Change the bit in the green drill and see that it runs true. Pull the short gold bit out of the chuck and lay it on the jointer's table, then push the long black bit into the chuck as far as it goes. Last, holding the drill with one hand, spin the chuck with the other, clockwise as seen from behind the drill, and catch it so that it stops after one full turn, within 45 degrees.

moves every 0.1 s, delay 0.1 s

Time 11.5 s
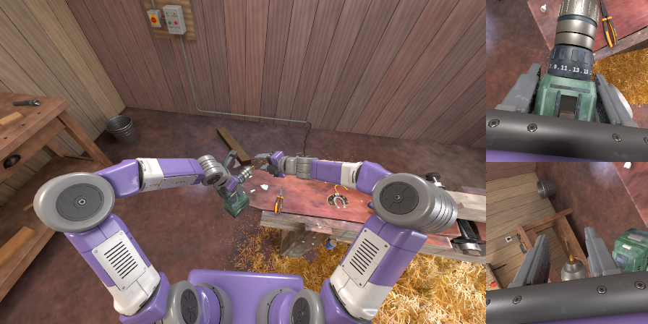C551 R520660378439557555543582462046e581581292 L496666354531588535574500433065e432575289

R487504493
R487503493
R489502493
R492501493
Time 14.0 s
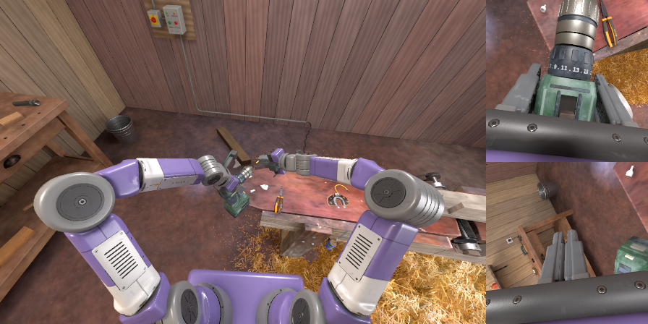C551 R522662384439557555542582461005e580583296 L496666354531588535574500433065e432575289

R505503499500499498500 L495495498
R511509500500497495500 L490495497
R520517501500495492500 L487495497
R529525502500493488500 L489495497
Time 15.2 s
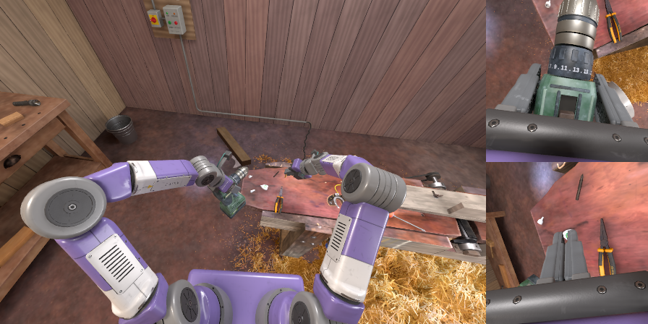C551 R561696388465585538587545480005e575596310 L491666353531588535574500433065e429574286

R544534507498494483500
R544534508497494484500
R544534508497494484500
R544533508497495483500
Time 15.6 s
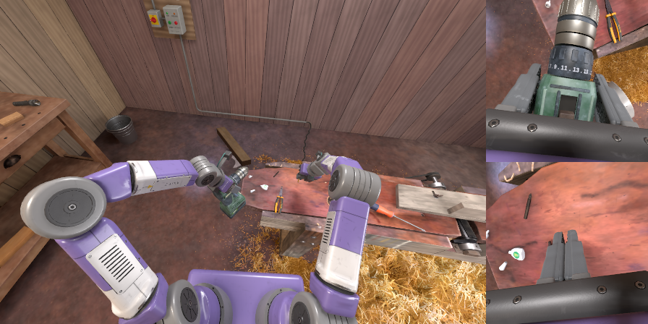C551 R580711392483593532597522487005e573609318 L491666353531588535574500433065e429574286

R541531507497495484500
R536527507498495486500
R526521505499497490500
R515516502499499495500
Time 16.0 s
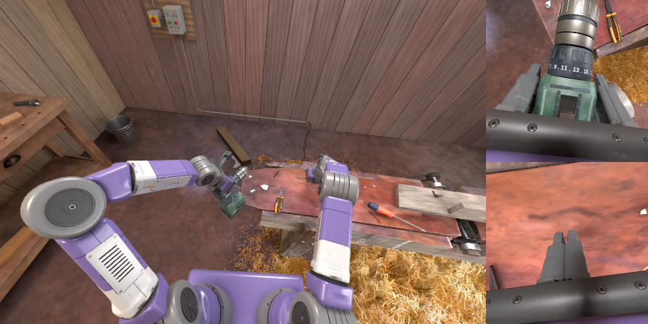C551 R595723395500596528600502494005e571623322 L491666353531588535574500433065e429574286

R506512500500500498500
R502510499500500499511
R500505500
hold
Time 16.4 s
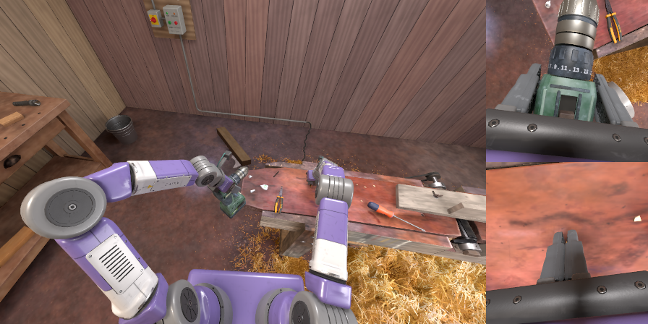C551 R597727395502596527600500494005e571627323 L491666353531588535574500433065e429574286

hold
hold
hold
hold
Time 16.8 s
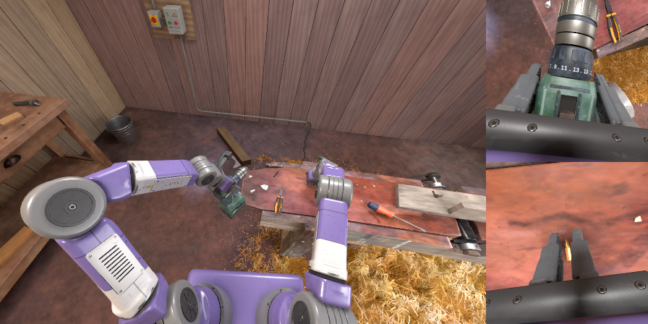C551 R597727395502596527600500494016e571627323 L491666353531588535574500433065e429574286

hold
R499494500501500500522
R496487501501501500500
R489478504502503500500e493480498
R481474507504505499500e486475498
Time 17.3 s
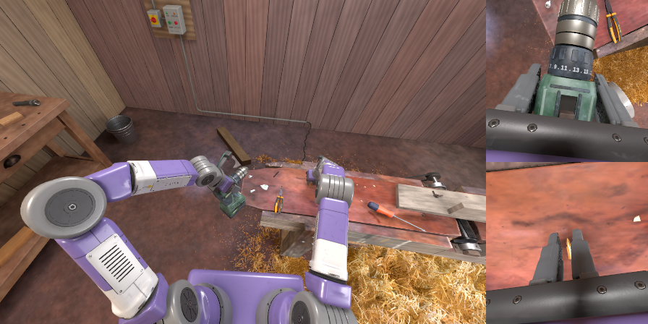C551 R596724396502596528600500493021e570622323 L491666353531588535574500433065e429574286

R467481512507507498500e470479502
R457493516509510498500e454490506
R452499519510511497500e445499507 L499495500
R453501518510511497500e440507505
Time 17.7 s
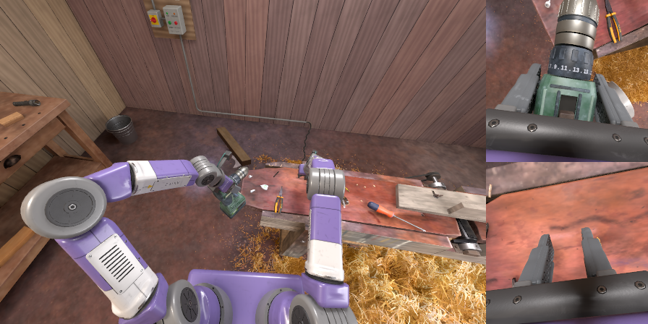C551 R581717402508592538598499480038e552617324 L491666353531588535574500433065e429574286

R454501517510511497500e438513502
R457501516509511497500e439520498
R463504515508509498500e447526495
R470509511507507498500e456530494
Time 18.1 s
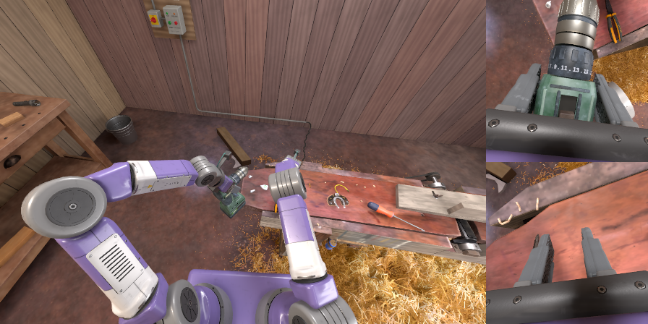C551 R562718409519586548594499465038e527625324 L491666354531588535574500433065e429574286

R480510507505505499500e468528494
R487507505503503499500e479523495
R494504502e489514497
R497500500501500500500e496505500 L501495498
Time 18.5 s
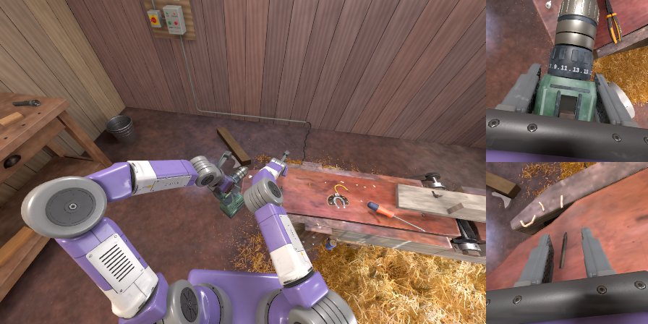C551 R553722412524582552591500459038e517635322 L491666353531588535574500433065e429574286

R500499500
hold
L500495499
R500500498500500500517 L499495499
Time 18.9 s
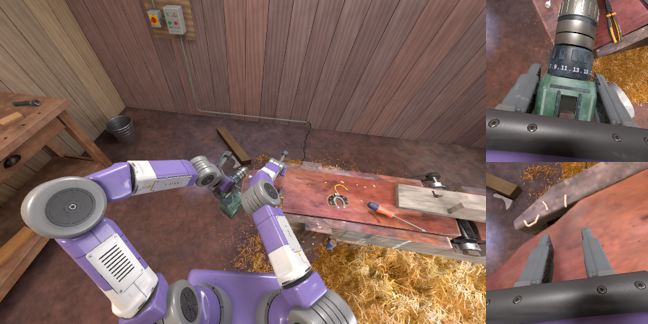C551 R553722412524582552591500459038e517635322 L491666353531588535574500433065e429574286

R496498496499498500500 L495495499
R490496492498496500500 L489495499
R481494486496493501500 L479496500
R473493480495489502500 L471495500
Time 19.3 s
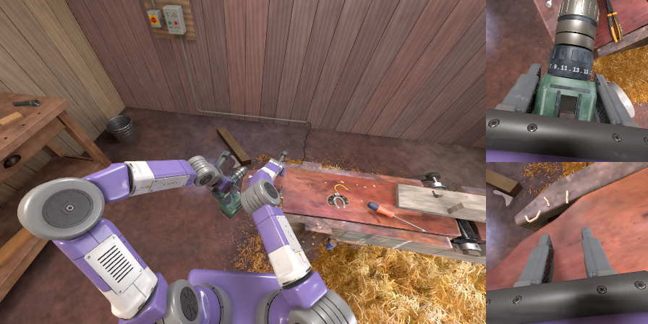C551 R550721410521583552593499463049e516630320 L488666353532588535574500433065e427574284

R470491477495488502500 L468495500
R471491477494488502500 L469495500
R478494483495491501500 L477495500
R487496490497495501500 L485495500
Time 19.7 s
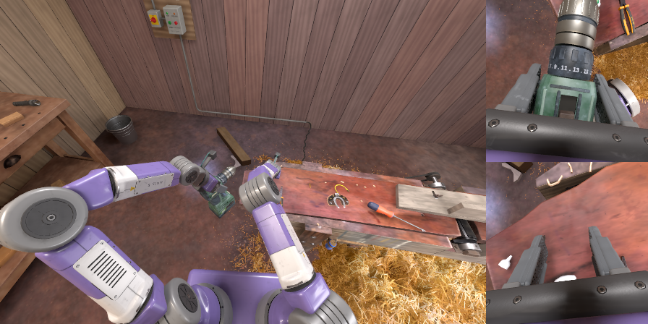C551 R538718401510587547598500479055e515618318 L475666354531588535574500433065e422575279

R494499495 L495495500
hold
R500500499500499500500 L501496499
R500499499
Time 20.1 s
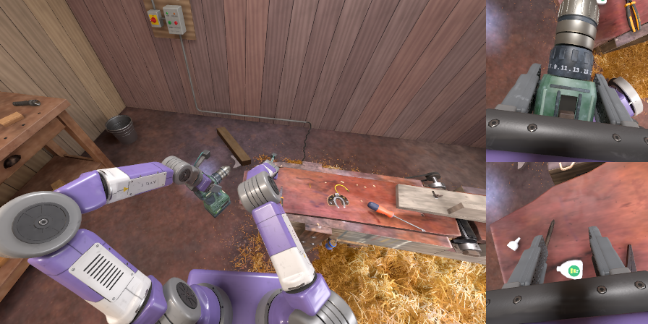C551 R536718399509588546598500482055e515617317 L472666354531588535574500433065e421575279

hold
R500499500500501500483
R497500504 L500495499
R493502507501501500500
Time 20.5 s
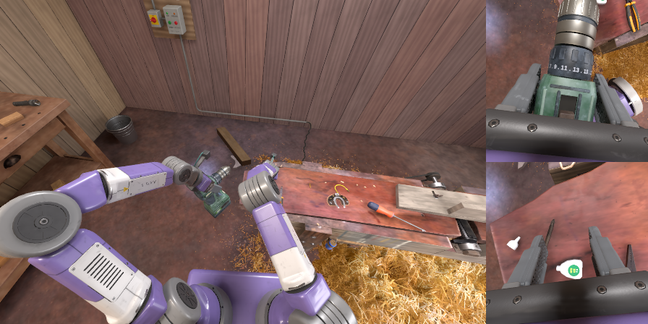C551 R535717399509588546598500482055e514618317 L472666354531588535574500433065e421575279

R489505512502502500500
R486507516503503500500
R489510512
R494510505
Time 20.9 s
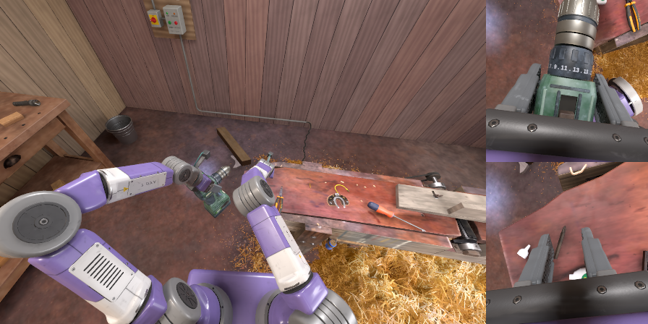C551 R530720405510587548598500479038e510626317 L472666354531588535574500433065e421575279

R498505501501500500500
R499501500
hold
hold
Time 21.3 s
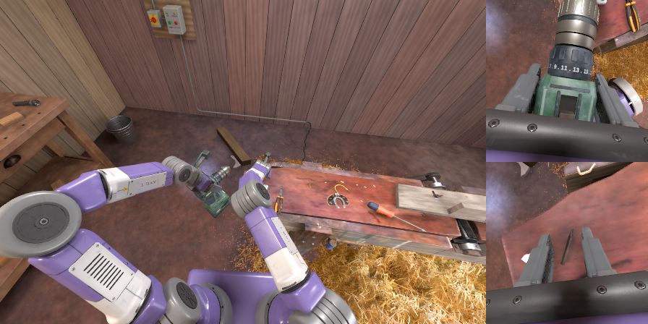C551 R529722406510587549598500479038e510628317 L472666354531588535574500433065e421575279

R501500500500500500489
R501501500
R501502500
R500503501
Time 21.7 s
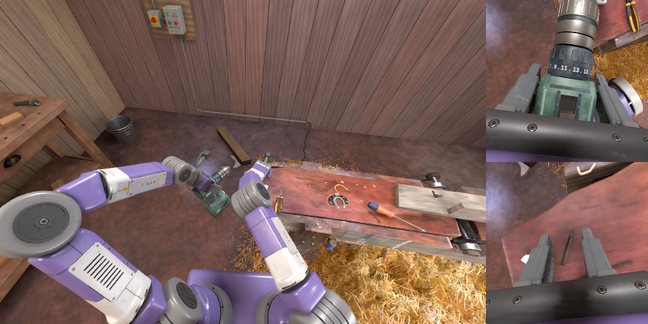C551 R530723406510587549598500479030e510629317 L472666354531588535574500433065e421575279

R500504501
R501504501
R501504501
R500505501
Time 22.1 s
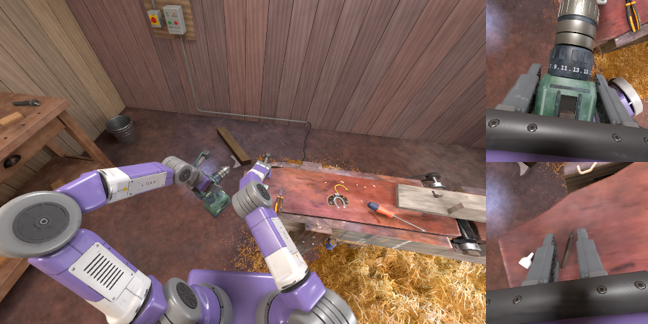C551 R530725407510587549598500479027e510631318 L472666354531588535574500433065e421575279

R500505500
R500505499
R500504500
R500504500
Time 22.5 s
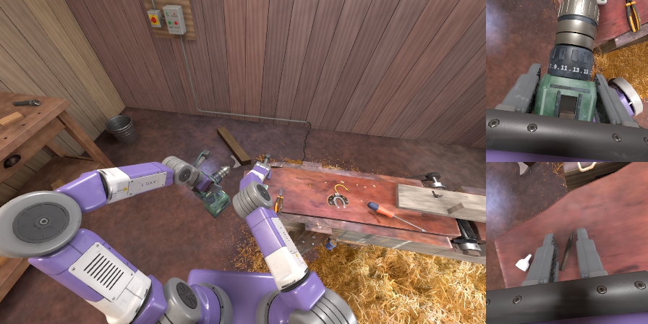C551 R530727407510587549598500479027e511632318 L472666354531588535574500433065e421575279

R500504500
R500505499
R500500500 L500495499
hold
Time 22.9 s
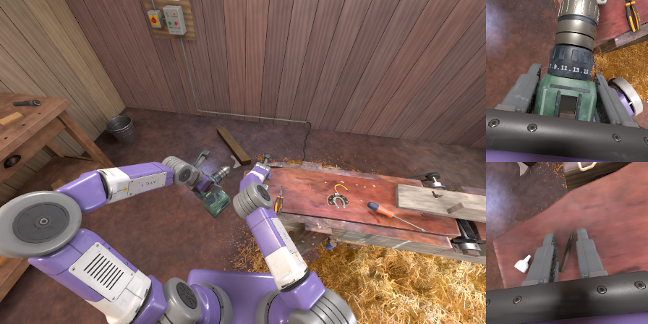C551 R530728407510587549598500479027e511633319 L472666354531588535574500433065e421575279

hold
hold
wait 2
R500500499
R500500499500500500473
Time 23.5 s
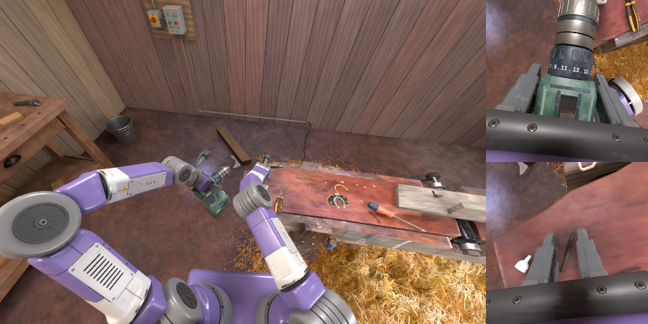C551 R530728407511587549598500479027e511633319 L472666354531588535574500433065e421575278

hold
hold
hold
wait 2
R501500499
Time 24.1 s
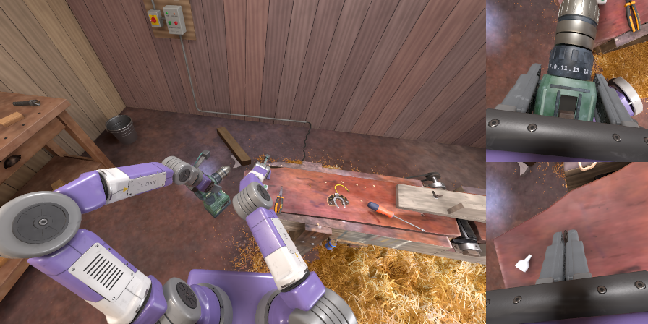C551 R529727407510587549598500479006e511633319 L472666354531588535574500433065e421575279

R501495499
R501488499
R500483500
R500485500
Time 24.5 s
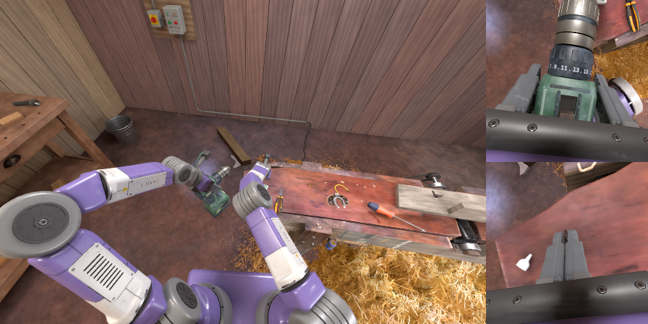C551 R530724407510587549598500479006e510630318 L472666354531588535574500433065e421575278

R500491500
hold
hold
R500493499
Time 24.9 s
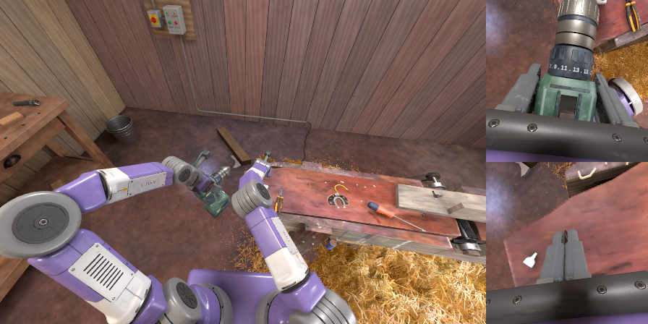C551 R530721407510587549598500479006e510629317 L472666354531588535574500433065e421575278

R498485499501501501500 L501495500500499500500
R493475498503502506500 L502495502501498500500
R487467497504503511500 L503495503501497499500
R482463496505504514500 L504495503501496499500
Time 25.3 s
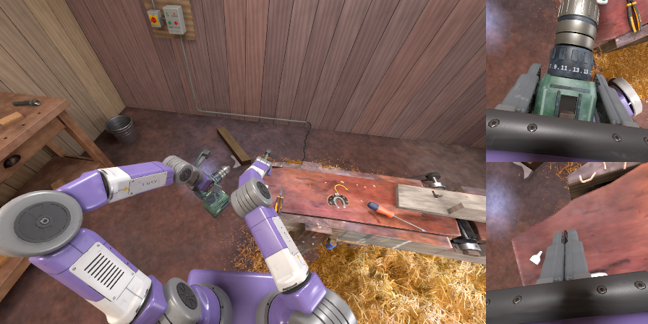C551 R528714406506586551597506477006e512618316 L473666355530588536575501434065e422575279

R480464495506505516500 L504496504500495500500
R479465495506505518500 L505495506501494500500
R480464496506504518500 L506495507501493499500
R480463496506504517500e536467493 L507495507500492499500
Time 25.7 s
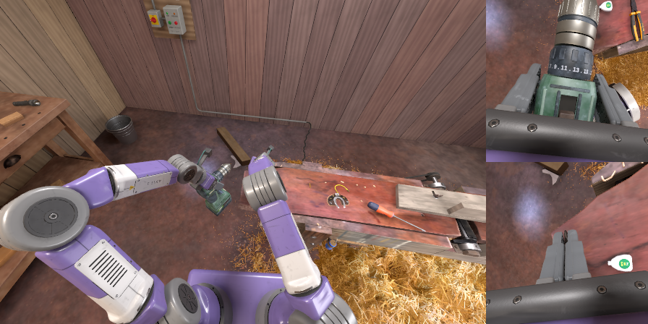C551 R519699405490581558591532472006e524600313 L475666358527588538581501441065e425574282

R480463495506505517500e518474489 L506495507500492500500
R479464495506505517500e500479485 L505495506501493500500
R479462496506505517500e492482484 L504495505501495500500
R480462496507505517500e491483483 L504495503500496500500
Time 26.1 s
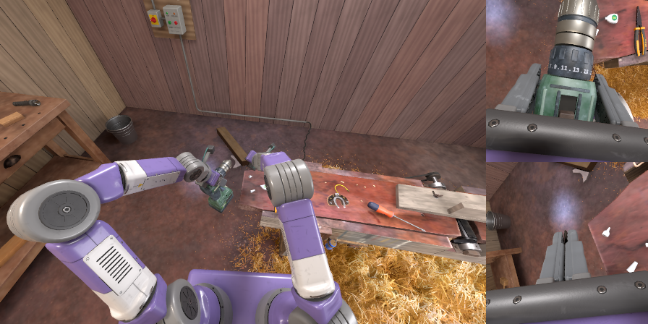C551 R510683403475571566577556470006e527590307 L477666361523588541587501450065e428574285

R481462496507505517500e492484484 L503495502500497500500
R482463496506505517500e494486485 L502495501501498499500
R483466495506504516500 L501495500
R484475492505503512500 L500495499500499500500
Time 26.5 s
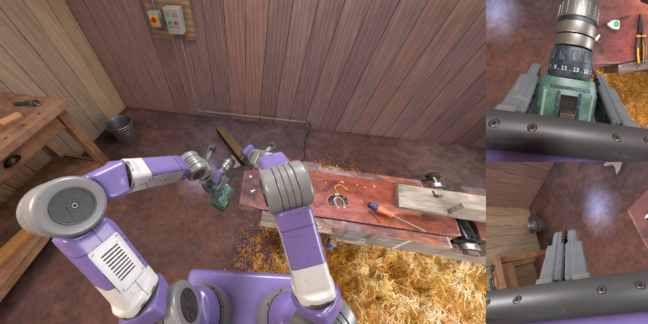C551 R503669401465559573561574470006e525585302 L478666362522588542589500454065e429574286

R487484488503502507500
R490492486501501503500 L500495499501500500500
R493497487 L500495498
R496500492
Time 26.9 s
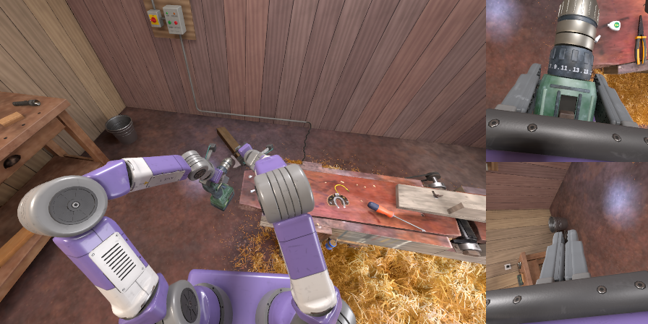C551 R497661397461550577550582472006e522580296 L478666363521588542589500454065e429574286

R499500497
R500500499
hold
hold
hold
